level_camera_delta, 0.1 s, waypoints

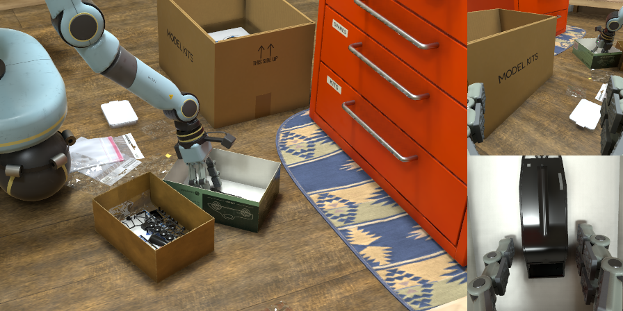R -31 1126 1482, 31 94 -15, -35 -4 -94, 62. L -396 880 2090, 82 7 -56, -56 0 -83, 104. Camera 1145, 1 57 82, 100 -2 0

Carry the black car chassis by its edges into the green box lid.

R500499501501500500501 L501500500500500500500
